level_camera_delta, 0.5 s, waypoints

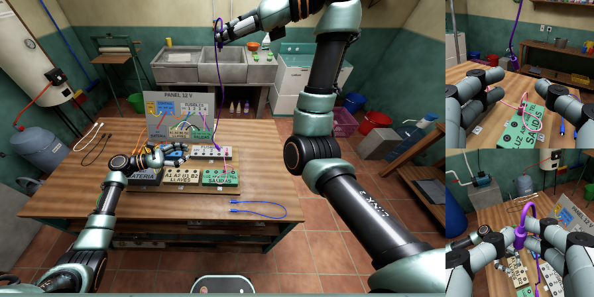R 1 106 449, -87 40 28, 33 6 94, 5, tips 0 -12 145, 12 9 146, -12 11 147. L -149 500 427, 95 4 32, 32 -6 -94, 31, tips 0 25 145, 12 -24 146, -12 -24 147. Base. Head 0 48. Camera 746, 0 74 67, 100 0 0

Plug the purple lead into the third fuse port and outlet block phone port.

R501500501500500500495t500517491i500488495m500484493 L494496495505501502499t500499500i500501500m500501500 B500500500
